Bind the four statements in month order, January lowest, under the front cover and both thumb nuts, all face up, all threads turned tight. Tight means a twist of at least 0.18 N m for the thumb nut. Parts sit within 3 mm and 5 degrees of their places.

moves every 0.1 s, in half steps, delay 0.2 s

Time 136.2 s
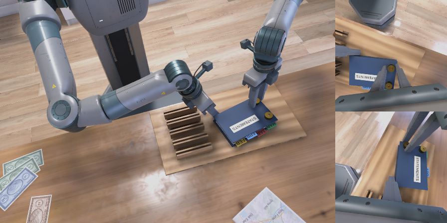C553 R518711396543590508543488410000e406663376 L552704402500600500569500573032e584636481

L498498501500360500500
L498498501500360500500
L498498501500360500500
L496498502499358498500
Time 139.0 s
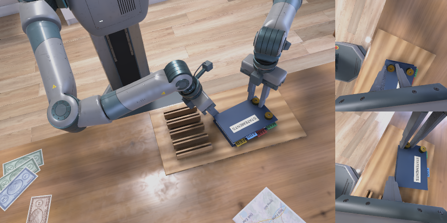C553 R518711396543590508543488410000e406663376 L552704402500600500570500429029e583644482

L498498501500636500500
L498498501500640500493
L498498501499640498504e500490496
L498498501499640498500
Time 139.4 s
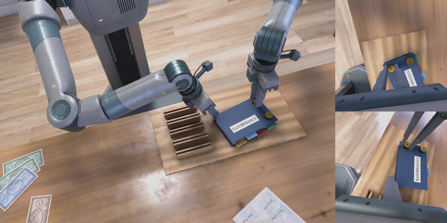C553 R518711396543590508543488410000e406663376 L552705402500600500510500400024e583643482

L498498501499640498500
L498498501499640498500
L498498501500640500500
L498498501500640500500
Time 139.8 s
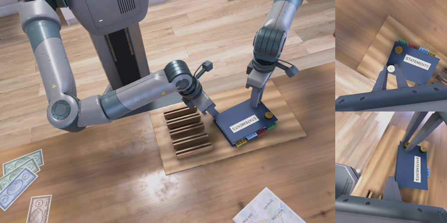C553 R518711396543590508543488410000e406663376 L552705402500600500435500424024e583641482

L498498501500642500500e499488494
L498498501500642500500
L498498501500642500500
L498498501499640498500
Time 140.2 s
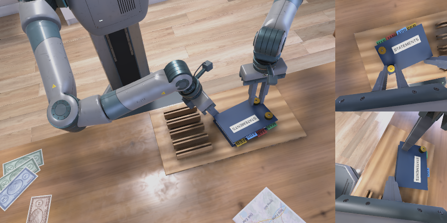C553 R518711396543590508543488410000e406663376 L552705402500600500400500496024e583640482

L498498501499640498500
L498498501499640498500
L498498501499640498500
L498498501499640498500
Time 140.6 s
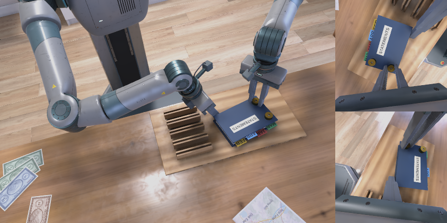C553 R518711396543590508543488410000e406663376 L552705402500600500428500570024e584639482

L496498502499640498500e499488492
L496498502500642500500
L496498502500642500500
L496498502500642500500
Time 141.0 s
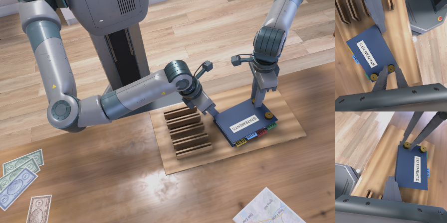C553 R518711396543590508543488410000e406663376 L552705402500600500501500600024e584638482

L496498502500640500500
L496498502500640500500
L496498502499640498500
L496498502499640498500
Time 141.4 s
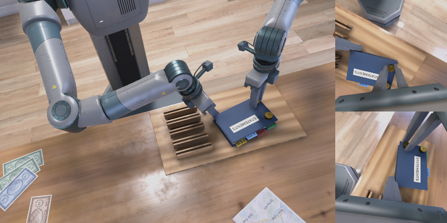C553 R518711396543590508543488410000e406664376 L552705402500600500573500568024e584636482

L498498501499634498500e498494496
L498498501502596499500
L498498501502552499500
hold
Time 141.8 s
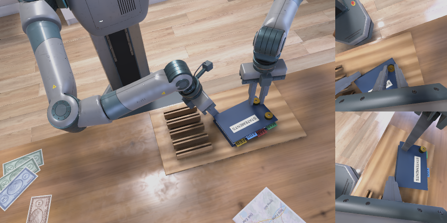C553 R518711397543590508543488410000e406663376 L552705402500600499600500496024e584636482

hold
hold
hold
L498498501500456500510
L498498501500410500508
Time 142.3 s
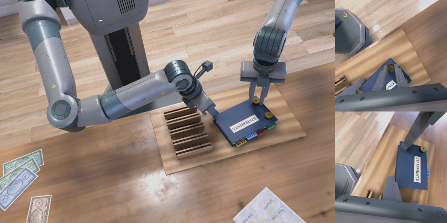C553 R518711396543590508543488410000e406663376 L552705402500600500598500482024e584635481

L498498501500376500500
L496498502499364498500
L496498502500362500500e499504498
L496498502500362500500
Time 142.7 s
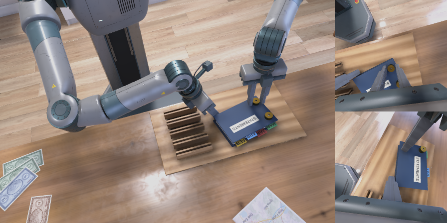C553 R518711396543590508543488410000e406663376 L552705402500600500598500521032e584636481

L498496501500362500500
L498496501500360500500
L498498501500360500500
L498498501500360500500
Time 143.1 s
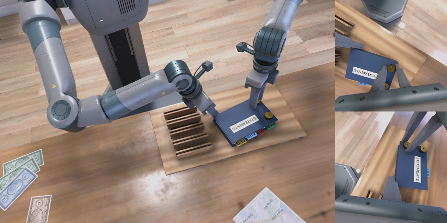C553 R518711396543590508543488410000e406663376 L552705402500600500554500584032e584637481

L498498501500360500500e499504498
L498498501500362500500
L498496501499362498500
L498498501499362498500
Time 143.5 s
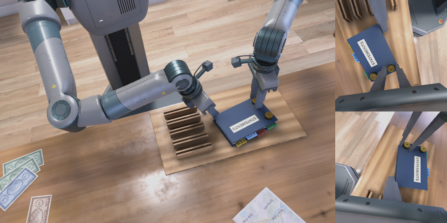C553 R518711396543590508543488410000e406663376 L552705402500600500476500597032e583638481

L496498502500360500500
L498498501498360501500
L498496501498360501500
L499498503500360500500e499502498
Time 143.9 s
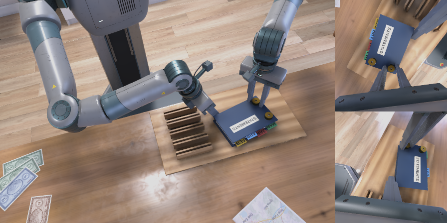C553 R518711396543590508543488410000e406663376 L552705402500600500414500550032e583639481

L496498502500360500500
L496498502500360500500
L496498502500362500500
L498498501500362500500
